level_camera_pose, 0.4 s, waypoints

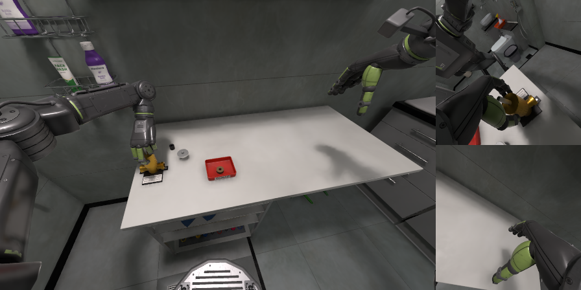R 354 188 377, 0 100 0, -2 0 100, 96, tips 15 -12 123, 21 106 124, 4 106 125, -13 107 122, -28 104 102. L -261 398 363, -1 100 0, -3 0 100, 45, tips 17 -14 124, 24 -75 125, 7 -73 125, -10 -43 56, -22 -42 51. Camera 494, 0 69 72, 100 0 0
R589547344500600500498500600096t500500500i500500500m500500500r500500500l500500500 L435600341499600500497500600045t500500500i500500500m500500500r500500500l500500500

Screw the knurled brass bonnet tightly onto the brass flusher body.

L435600341499600500443499582069t498510500i500486500m500485500r500503507l501502506
